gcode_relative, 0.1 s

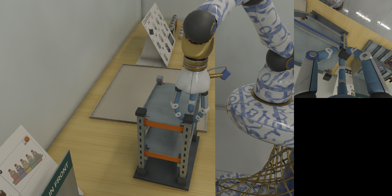R 377 411 287, 1 -1 -100, 8 100 -1, 30, tips 0 -28 147, 18 7 150, -20 7 150. Base. Camera 365 1041 749, 17 -82 -55, -98 -20 0

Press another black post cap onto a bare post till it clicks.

G91 G1 X0.0 Y0.4 Z-2.5 A0.0 B0.0 C0.0 S14.6
